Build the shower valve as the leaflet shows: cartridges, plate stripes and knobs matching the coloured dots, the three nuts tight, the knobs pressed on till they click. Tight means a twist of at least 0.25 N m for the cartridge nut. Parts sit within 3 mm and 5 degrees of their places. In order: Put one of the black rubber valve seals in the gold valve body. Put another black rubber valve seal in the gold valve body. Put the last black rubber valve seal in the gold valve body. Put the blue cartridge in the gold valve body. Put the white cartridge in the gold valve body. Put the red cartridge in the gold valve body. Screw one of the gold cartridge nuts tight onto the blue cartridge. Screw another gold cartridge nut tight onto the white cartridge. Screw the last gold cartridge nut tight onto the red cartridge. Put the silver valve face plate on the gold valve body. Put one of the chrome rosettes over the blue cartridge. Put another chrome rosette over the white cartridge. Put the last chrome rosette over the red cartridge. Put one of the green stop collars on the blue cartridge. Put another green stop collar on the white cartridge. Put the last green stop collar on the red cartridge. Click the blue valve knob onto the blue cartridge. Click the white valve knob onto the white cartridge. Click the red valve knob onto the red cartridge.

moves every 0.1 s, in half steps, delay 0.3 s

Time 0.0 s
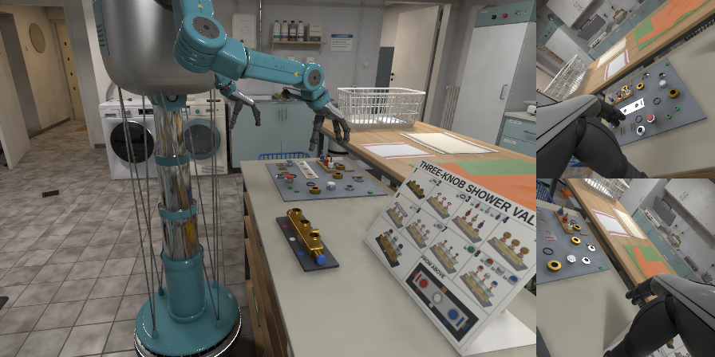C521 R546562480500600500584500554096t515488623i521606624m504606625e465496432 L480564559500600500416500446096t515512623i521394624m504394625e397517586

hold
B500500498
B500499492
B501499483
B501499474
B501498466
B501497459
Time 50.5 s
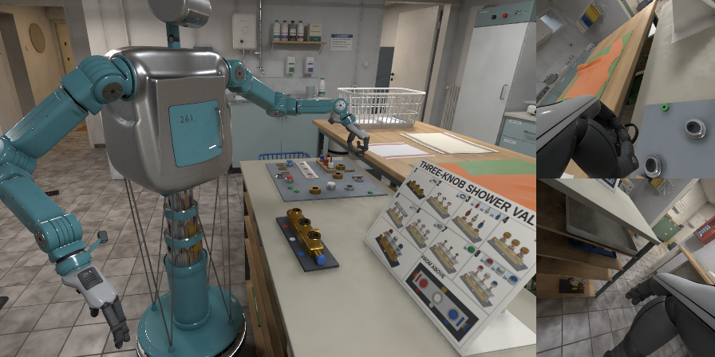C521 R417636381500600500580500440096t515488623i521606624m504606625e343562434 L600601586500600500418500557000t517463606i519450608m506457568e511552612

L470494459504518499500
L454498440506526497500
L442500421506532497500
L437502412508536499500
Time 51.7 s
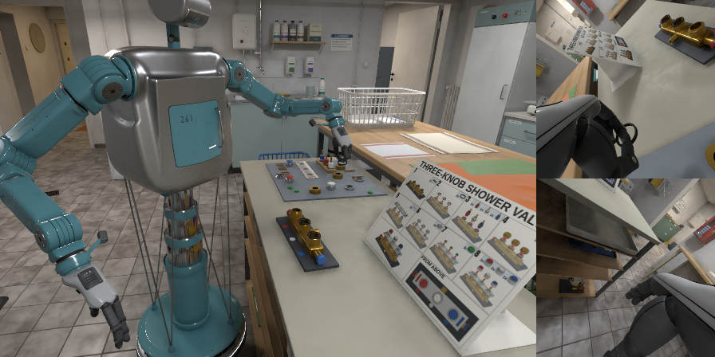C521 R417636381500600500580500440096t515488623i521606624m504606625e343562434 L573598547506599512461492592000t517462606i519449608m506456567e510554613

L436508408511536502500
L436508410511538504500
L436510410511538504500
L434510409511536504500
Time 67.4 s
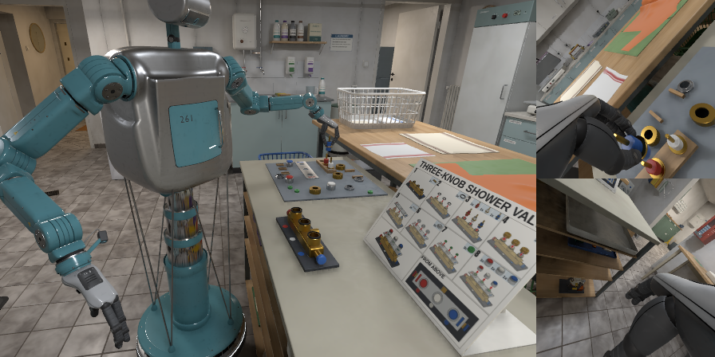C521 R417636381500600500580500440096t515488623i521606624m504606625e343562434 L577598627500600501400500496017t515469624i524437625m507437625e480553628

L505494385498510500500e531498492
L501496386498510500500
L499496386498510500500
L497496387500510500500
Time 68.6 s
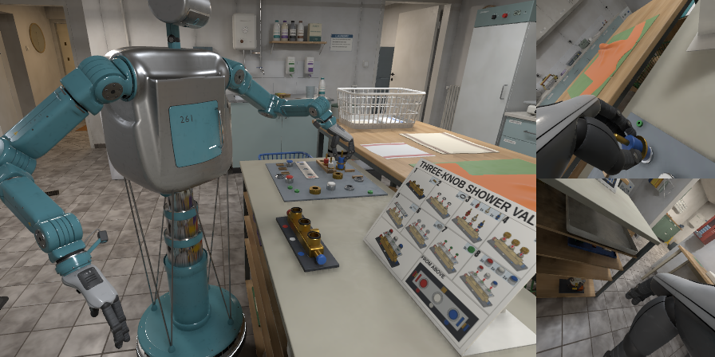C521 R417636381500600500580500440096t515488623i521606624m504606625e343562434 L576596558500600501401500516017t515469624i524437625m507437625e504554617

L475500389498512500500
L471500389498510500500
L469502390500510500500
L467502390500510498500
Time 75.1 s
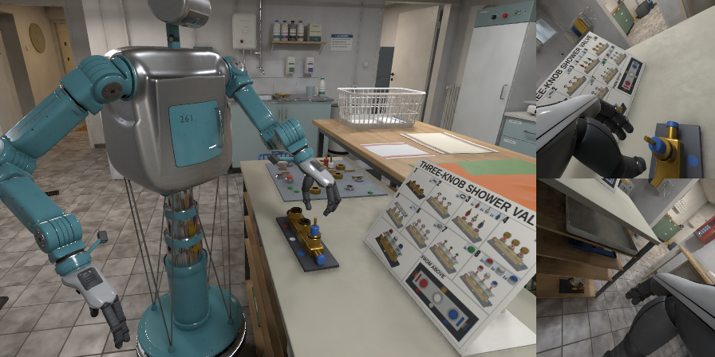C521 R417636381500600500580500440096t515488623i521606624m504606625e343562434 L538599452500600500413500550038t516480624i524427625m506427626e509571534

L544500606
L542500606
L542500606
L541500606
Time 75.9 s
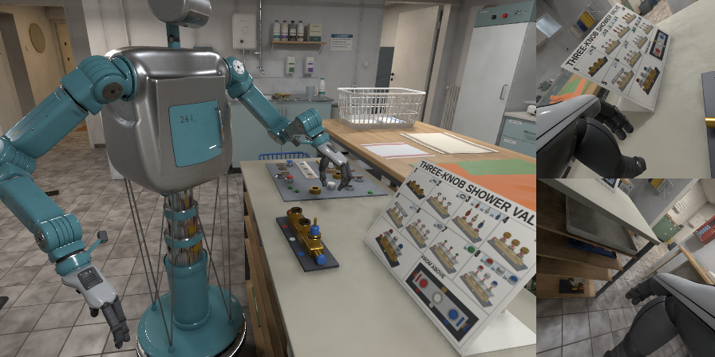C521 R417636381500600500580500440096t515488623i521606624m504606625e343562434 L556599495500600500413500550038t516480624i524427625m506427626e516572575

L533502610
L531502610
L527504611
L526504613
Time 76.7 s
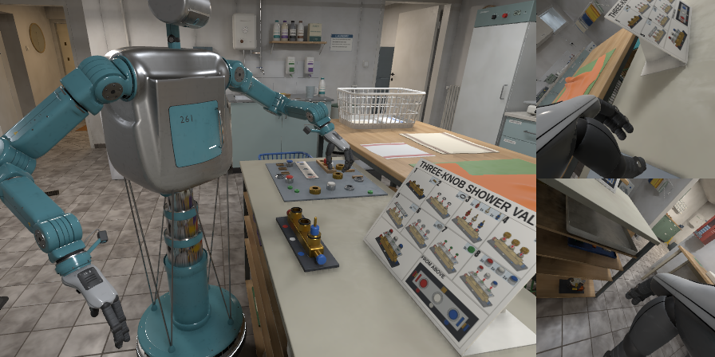C521 R417636381500600500580500440096t515488623i521606624m504606625e343562434 L569600542500600500413500550038t516480624i524427625m506427626e510549616

L518506615
L516506615
L514506615
L513506613
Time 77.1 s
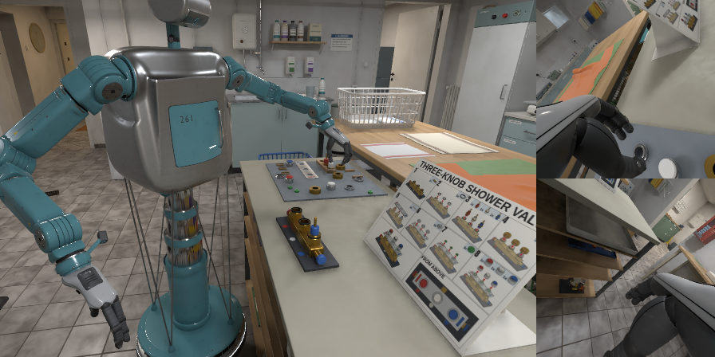C521 R417636381500600500580500440096t515488623i521606624m504606625e343562434 L574601565500600500414500550038t516480624i524427625m506427626e501540626

L511508614
L509510612
L509512610
L506514597
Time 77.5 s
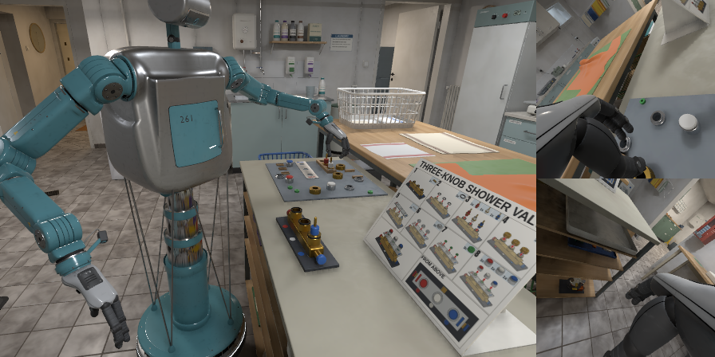C521 R417636381500600500580500440096t515488623i521606624m504606625e343562434 L577601587500600500413500550038t516480624i524427625m506427626e491543630

L504516577e504502497
L503518546e506500497
L502520522
L501514506
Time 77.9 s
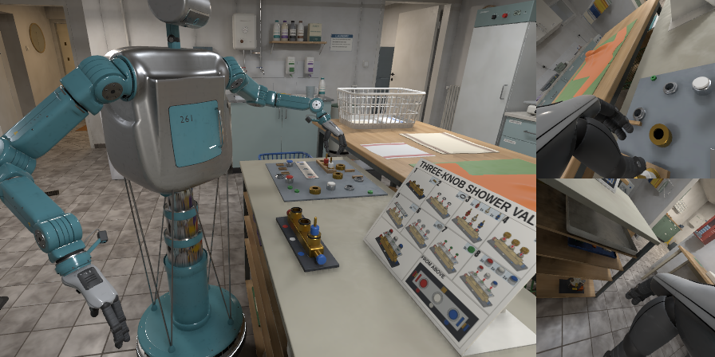C521 R417636381500600500580500440096t515488623i521606624m504606625e343562434 L579604612500600500413500550038t516480624i524427625m506427626e489545630

hold
hold
hold
L500508500
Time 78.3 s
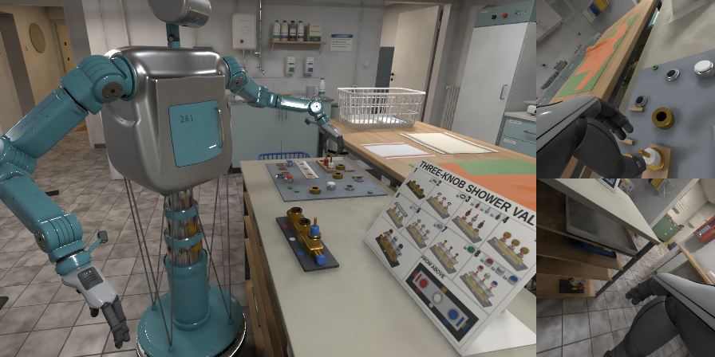C521 R417636381500600500580500440096t515488623i521606624m504606625e343562434 L579608619500600500413500550038t516480624i524427625m506427626e490545629

L500516502
L500532502
L500546502
L502552500
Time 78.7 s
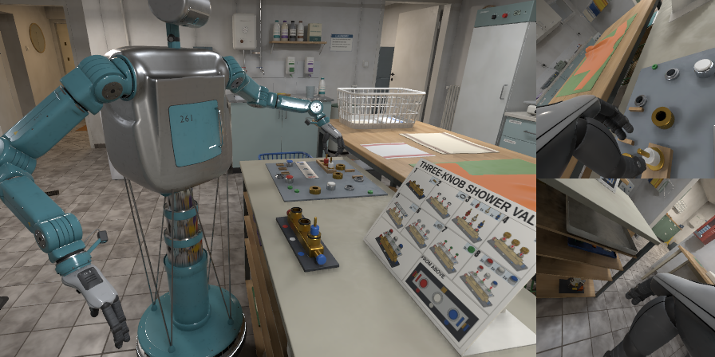C521 R417636381500600500580500440096t515488623i521606624m504606625e343562434 L579609619500600501413500550038t516480624i524427625m506427626e490546629

L500550500
L500538500500500498500
L500524500
hold
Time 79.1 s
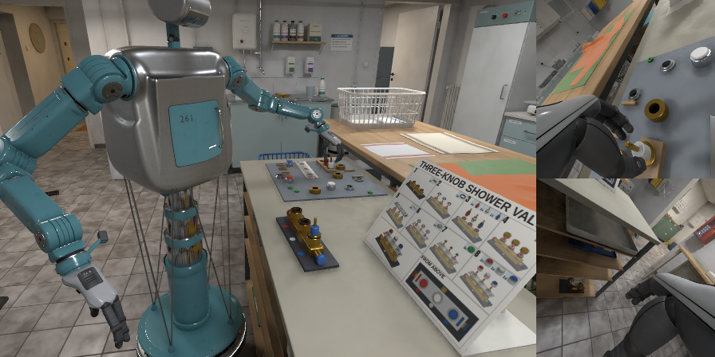C521 R417636381500600500580500440096t515488623i521606624m504606625e343562434 L579618619500600501413499550038t516480624i524427625m506427626e492549627

hold
hold
hold
hold
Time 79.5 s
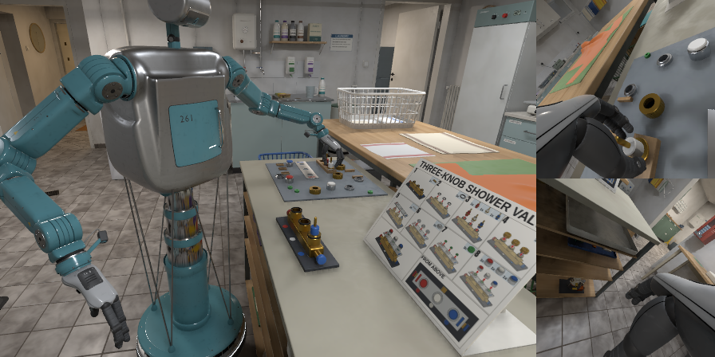C521 R417636381500600500580500440096t515488623i521606624m504606625e343562434 L579622619501600500413500550038t516480624i524427625m506427626e492553625

L498500502
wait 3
Lt500494500i500504500m500505500
hold
Lt499494500i500504500m500506500
Lt499495500i500504500m500506500
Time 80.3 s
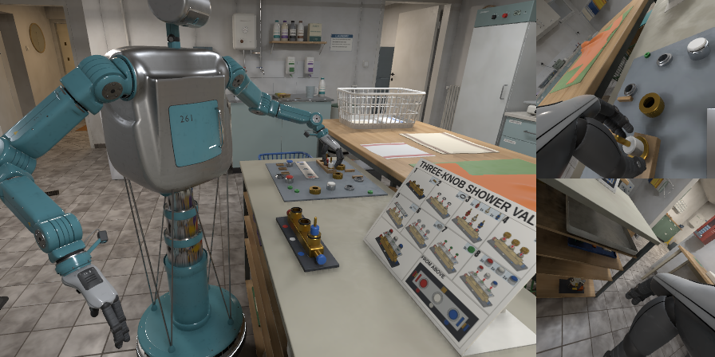C521 R417636381500600500580500440096t515488623i521606624m504606625e343562434 L579622619501600500413500550038t516479624i524427625m506427626e492553625

Lt500496500i500504500m500506500
Lt500495500i500504500m500506500
Lt500495500i500504500m500506500
Lt500501499i500504500m500501499
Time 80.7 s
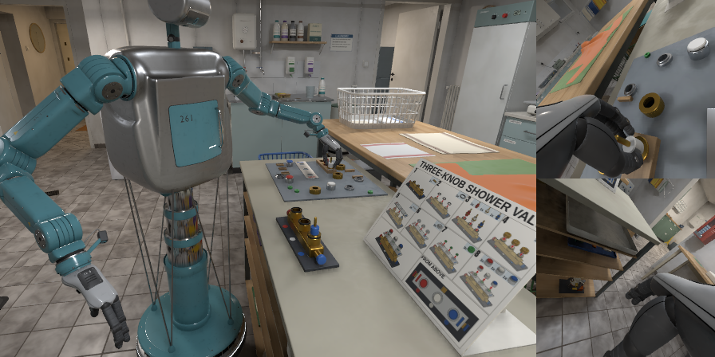C521 R417636381500600500580500440096t515488623i521606624m504606625e343562434 L579622619501600500413500550023t515472625i524433625m506435626e492553625

Lt500501499i500504500
Lt500495499i500500499m500503499
Lt501488498i500501499m500505499
Lt501486497i499502499m500506498
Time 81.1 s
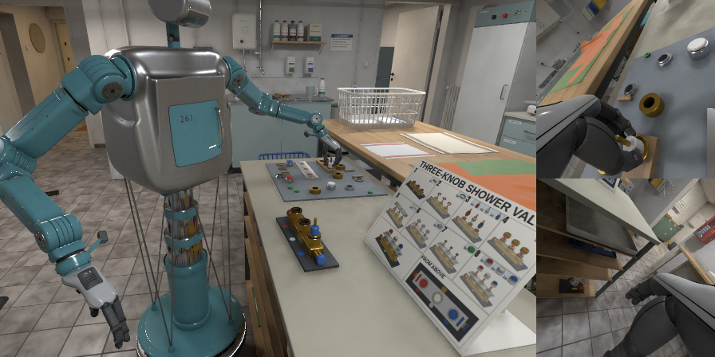C521 R417636381500600500580500440096t515488623i521606624m504606625e343562434 L579622619501600501413500550019t515472625i524437625m506438626e492553625

L500494500t501488497i499504499
L502484500t500490497m500507497
L499470496
L496458491500502500500
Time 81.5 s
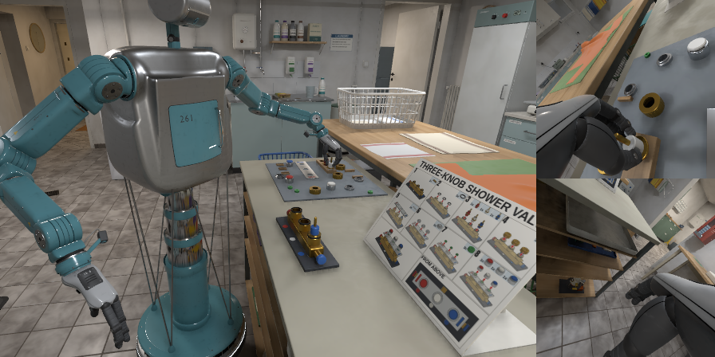C521 R417636381500600500580500440096t515488623i521606624m504606625e343562434 L579622619501600500413500550017t515469624i524436625m506438626e492553625

L490456471500504500500t500488497i499505499m500507497e486472521
L483462444500506500500t501487497m500508497
L475472419500510500500t501486496i499506498m500509496
L470478404498512502500
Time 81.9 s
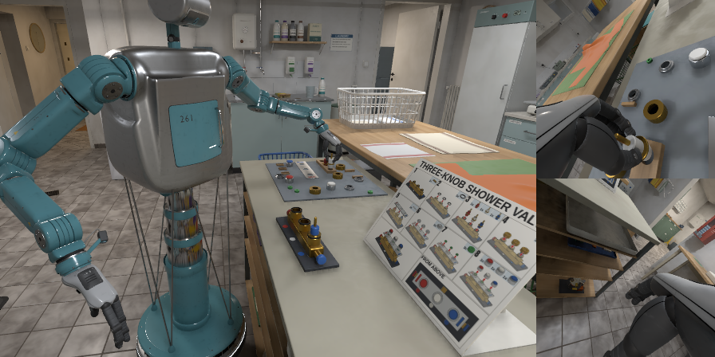C521 R417636381500600500580500440096t515488623i521606624m504606625e343562434 L579617619501600501414500550017t515469624i524436625m506439626e491550627

L468480398498512502500
L466484397500512500500
L466486397500512500500e503490504
L466488395498512500500e514492499
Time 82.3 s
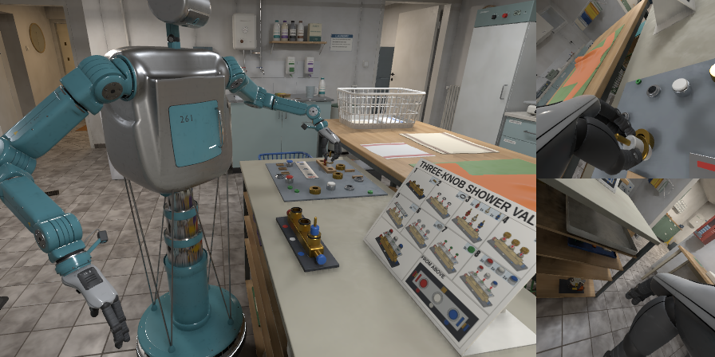C521 R417636381500600500580500440096t515488623i521606624m504606625e343562434 L573610600500600501418500557016t516469625i523437625m507439625e487546630

L466490395498512500500
L466492395498512500500
L466490397498512500500
L466490397498514500500
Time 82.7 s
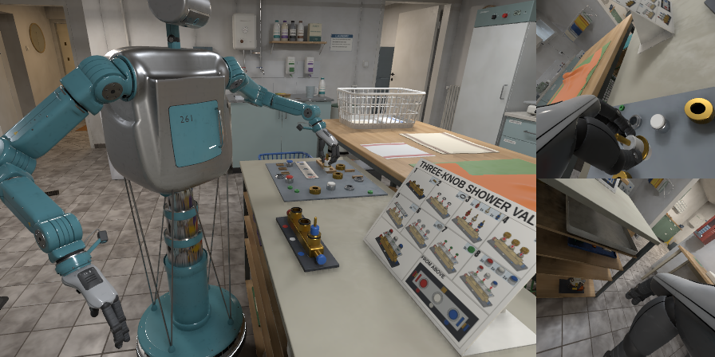C521 R417636381500600500580500440096t515488623i521606624m504606625e343562434 L567607581500600501422500563016t516469625i523437625m507439625e488544631

L468492396500514500500
L468494394500512502500
L466494395498512500500
L466494397498512500500
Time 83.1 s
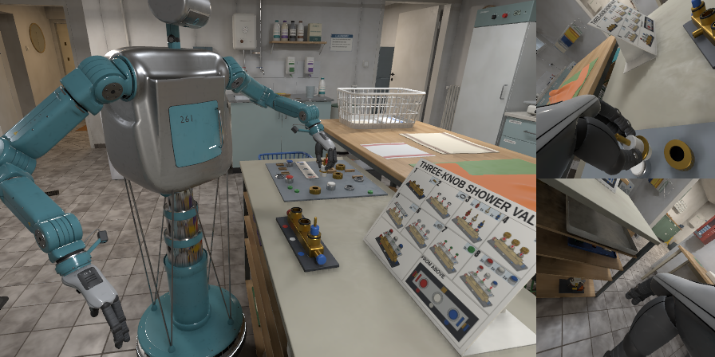C521 R417636381500600500580500440096t515488623i521606624m504606625e343562434 L559605556501600501429500571016t516469625i523437625m507439625e494545628

L466496397498512500500e529566438
L466494395498512500500e521578427
L465494393498514500500
L465494393500514500500
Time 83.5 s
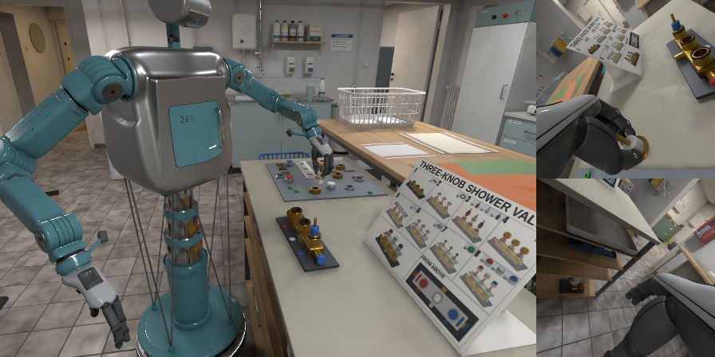C521 R417636381500600500580500440096t515488623i521606624m504606625e343562434 L552604534500600501435499576016t516469625i523437625m507439625e505548620

L466496395500512500500t500486496i500505499
L466496395498512500500
L466496395498512500500
L466496395498512500500
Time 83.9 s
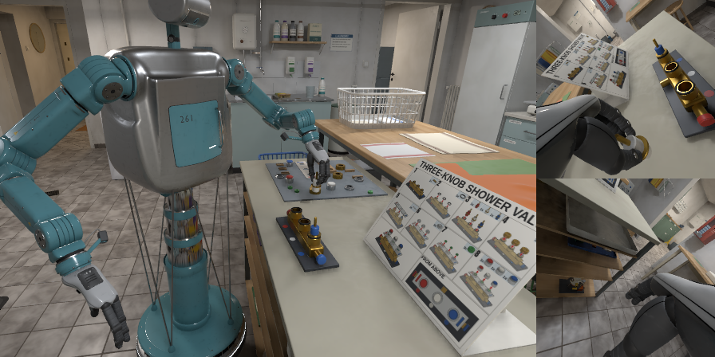C521 R417636381500600500580500440096t515488623i521606624m504606625e343562434 L545603512500600501443499582016t516469625i524437625m507439625e510564603

L466498395500512500500
L466498397500512500500
L467498400500512500500
L470500408498512500500
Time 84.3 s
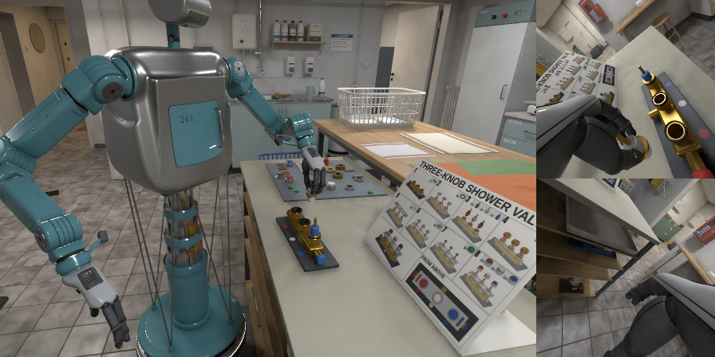C521 R417636381500600500580500440096t515488623i521606624m504606625e343562434 L538603489500600500450499587016t516469625i524437625m507439625e513573582

L476502427498510500500
L483502452
L491508473
L496516491498502498500
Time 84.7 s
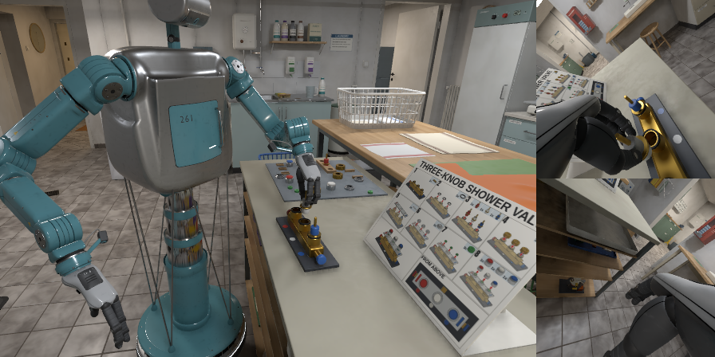C521 R417636381500600500580500440096t515488623i521606624m504606625e343562434 L531603469499600501458499591016t516469625i524437625m507439625e513575561

L500518498
L500510502500500500500
hold
hold
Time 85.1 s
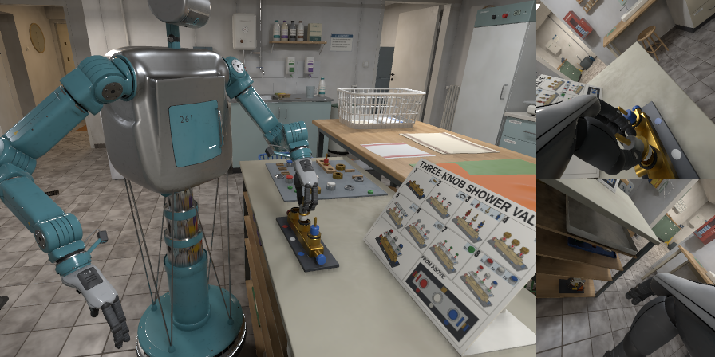C521 R417636381500600500580500440096t515488623i521606624m504606625e343562434 L529605464500600500459500591016t516469625i524437625m507439625e512576555

hold
L502500502
L506500501
L509504502
L506508501m499510496
L502510502
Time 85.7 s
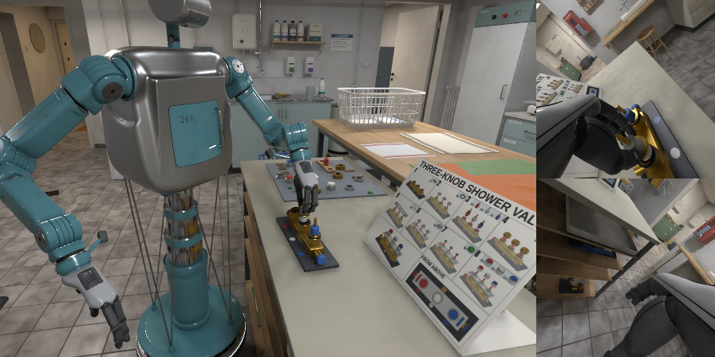C521 R417636381500600500580500440096t515488623i521606624m504606625e343562434 L529606464500600500459500591016t516469625i524437625m507439625e512576556

L498510500
L498512500
L500512500
L500512500
